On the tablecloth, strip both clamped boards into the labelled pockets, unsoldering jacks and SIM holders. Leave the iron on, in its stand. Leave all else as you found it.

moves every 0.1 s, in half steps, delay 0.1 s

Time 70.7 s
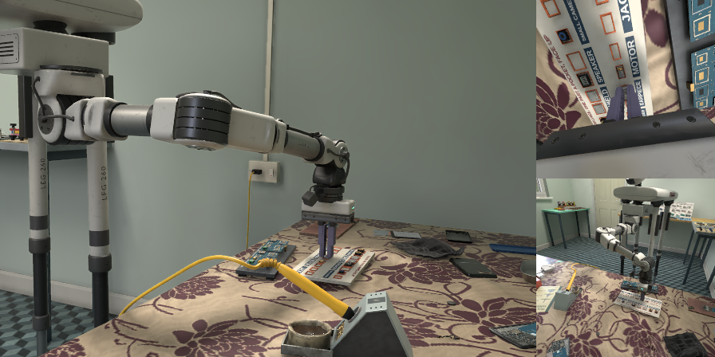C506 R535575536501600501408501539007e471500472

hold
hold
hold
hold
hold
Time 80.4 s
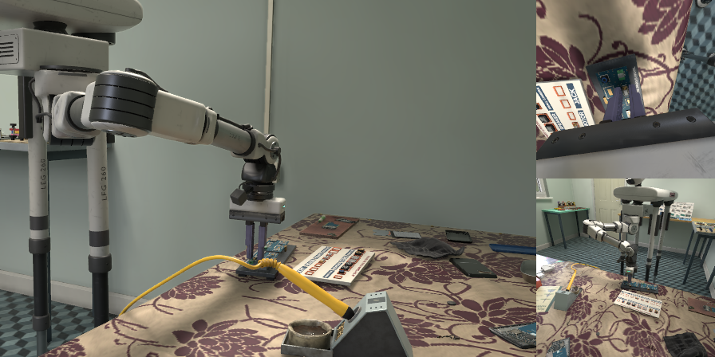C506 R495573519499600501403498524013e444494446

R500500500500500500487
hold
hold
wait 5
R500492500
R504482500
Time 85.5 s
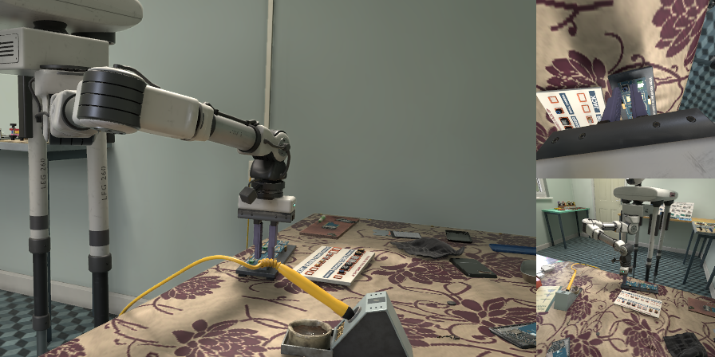C506 R500570511499600502403498524017e440493444

R500506500
R500512500499500498500
R500512500
R500508500
R500506500
hold
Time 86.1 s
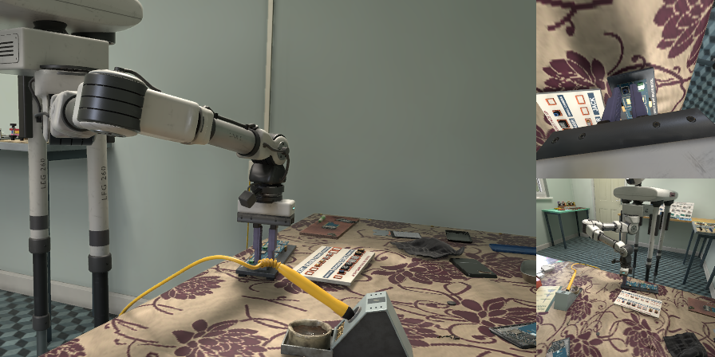C506 R500572511500600501403499524017e440495444

hold
R500500500500500500483
hold
hold
hold
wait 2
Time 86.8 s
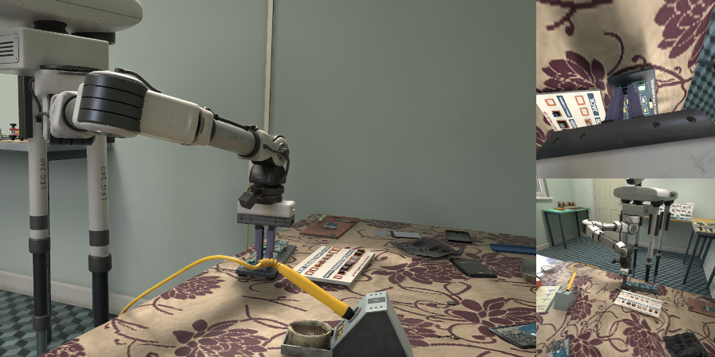C506 R500573511500600501403499524009e440495444

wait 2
R500490500
R504480500
R529474494500502500500
R558476486500506500500e524488517
R585486477500510500500e538494526
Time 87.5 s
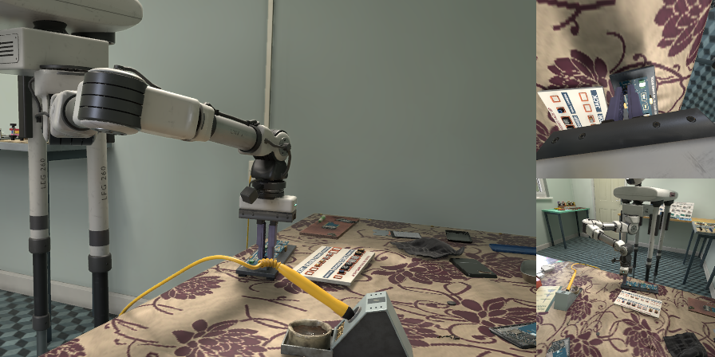C506 R502569510500600501403500525009e441494444

R603496472499514498500e544508529
R610506473499514498500e552518536
R609510471498514496500e551516539
R591518476498510496500e546518537
R565526483499508498500
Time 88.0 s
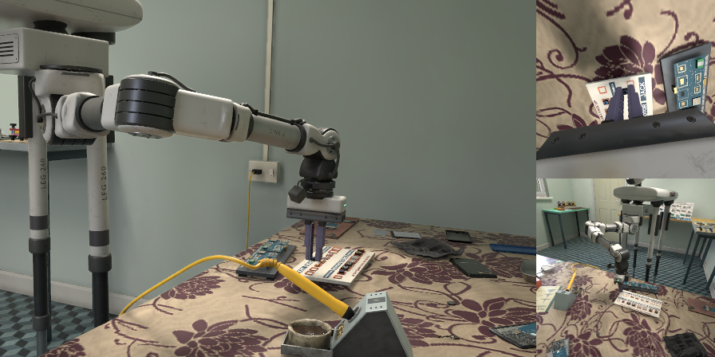C506 R527569504500600501406499535009e453495453

R536526491
R515518495499502498500
R504510498
hold
hold
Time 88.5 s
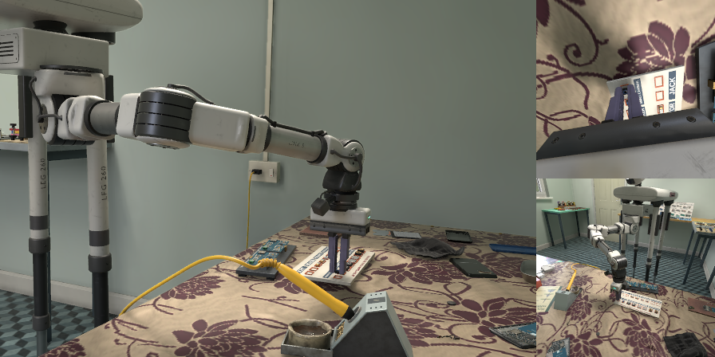C506 R537574501501600501408500539009e458499457

hold
R500504500
R501510502
R501510502499500498500
R500508500499500498513
hold
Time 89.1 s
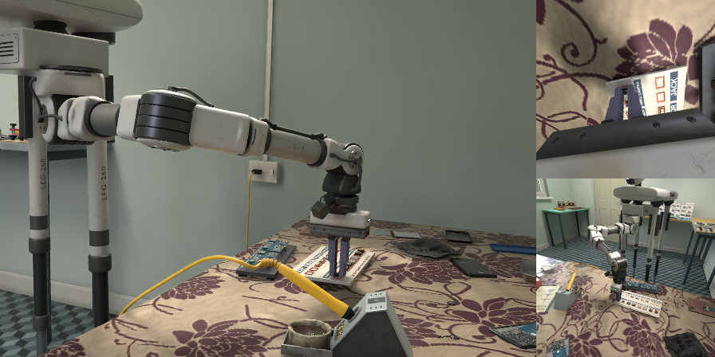C506 R537575501501600500408501539009e458500457

hold
hold
hold
hold
hold
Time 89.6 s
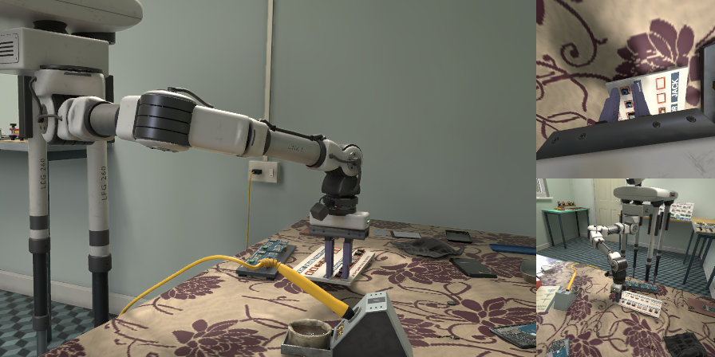C506 R537576501502600500408501539022e458501457

hold
hold
hold
hold
hold
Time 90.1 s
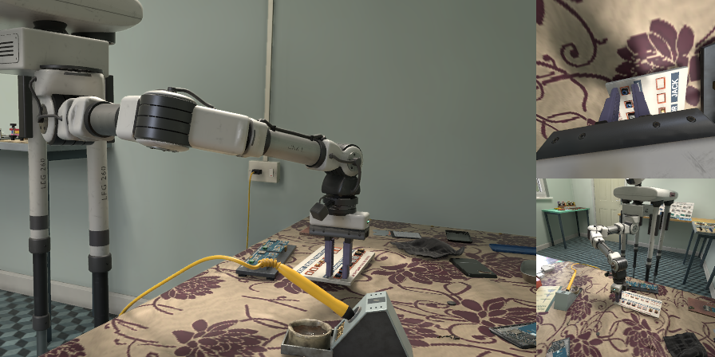C506 R537576501501600500408501539022e458501457

hold
hold
hold
hold
hold
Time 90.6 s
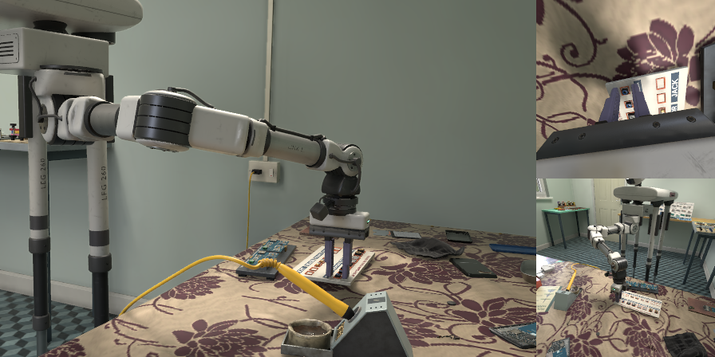C506 R537576501501600500408501539022e458501457

hold
hold
hold
hold
hold
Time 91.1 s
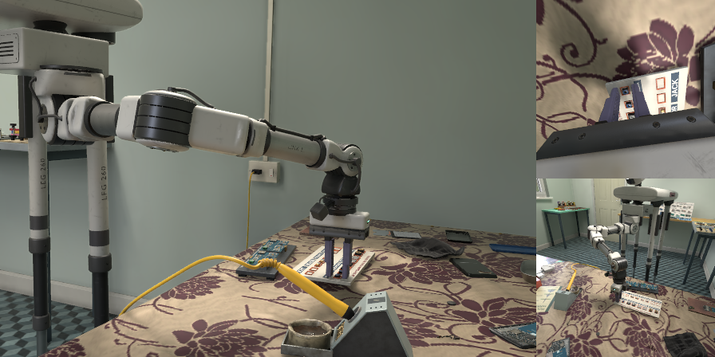C506 R537576501501600500408501539022e458501457

hold
hold
R500492500
R499482498
R497464490500494500500
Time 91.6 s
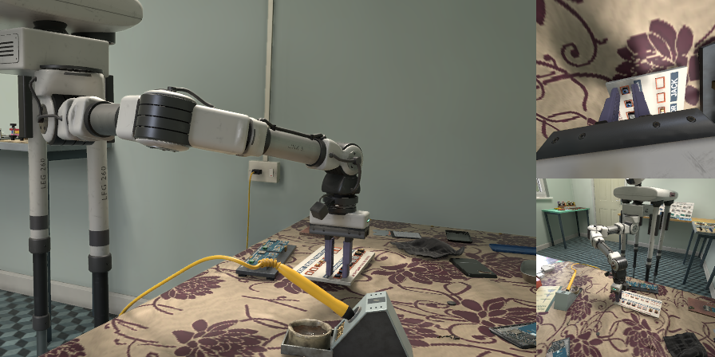C506 R537575501501600500408501539022e458500457

R495452478497484499518e486466489
R491450464494474496500
R486458455492466497500
R484464450492464497500
R485468449494462496500
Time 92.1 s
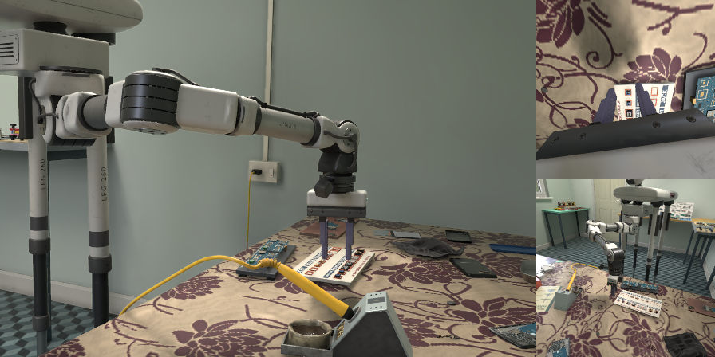C506 R534564493504600496402504519040e453493453

R485472449494462496500
R485474449492462497500e467478479
R485474449492462497500e465474480
R485476449492462497500
R484478447492464497500
